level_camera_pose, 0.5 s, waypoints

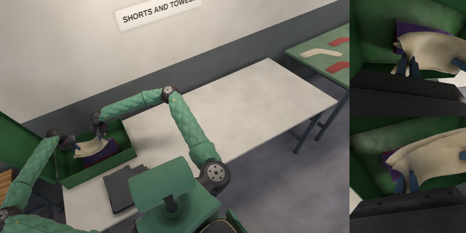R -651 1131 844, -21 97 -11, -88 -23 -41, 10. L -803 1131 764, 20 97 10, 88 -23 41, 10. Base. Camera 1317, -8 75 66, 99 11 0
R337783461479597489412477459010 L299783441520597510588477541010 B500500500

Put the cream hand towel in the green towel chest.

R340796465486599493410484459005 L302796446514599507590484541005
